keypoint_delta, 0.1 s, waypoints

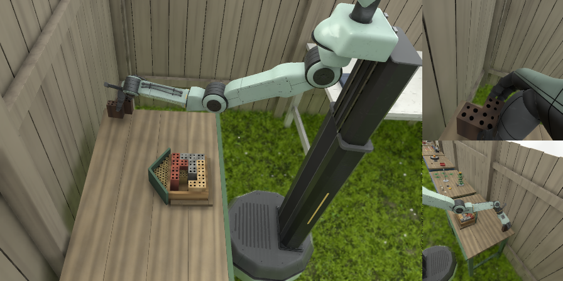R -324 1053 1174, -36 93 2, 6 0 100, 65, tips 19 15 149, 31 98 150, 8 98 150, -13 52 68. Base. Camera 1174, 8 73 67, 99 -10 0

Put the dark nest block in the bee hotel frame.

R500460500503502513499502485t503536493i499482498m499482496r500500500 B501500500
